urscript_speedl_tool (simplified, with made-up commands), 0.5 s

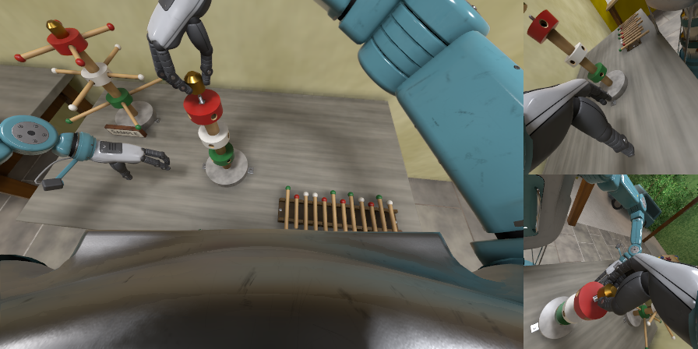R -128 228 299, 0 100 -1, -87 0 -49, 23, tips 15 27 124, 22 64 125, 4 66 125. L -339 467 226, 0 100 0, -94 0 -34, 94, tips 15 8 124, 21 -101 125, 4 -102 126. Base. Head 0 65. Camera 599, 0 91 42, 100 0 0

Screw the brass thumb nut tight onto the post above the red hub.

right: speedl(in_tool([0.002, 0.000, 0.033, -0.03, -0.02, 0.00]), a=5)
right: rq_move(234)
right: set_thumb([0.000, 0.000, 0.000])
right: set_index([0.000, 0.000, 0.000])
right: set_middle([0.000, 0.000, 0.000])
left: speedl(in_tool([0.000, 0.000, 0.000, 0.00, 0.00, 0.00]), a=5)
left: rq_move(5)
left: set_thumb([0.000, 0.000, 0.000])
left: set_index([0.000, 0.000, 0.000])
left: set_middle([0.000, 0.000, 0.000])
set_base([0.000, 0.000, 0.000])
set_head([0.00, 0.00])
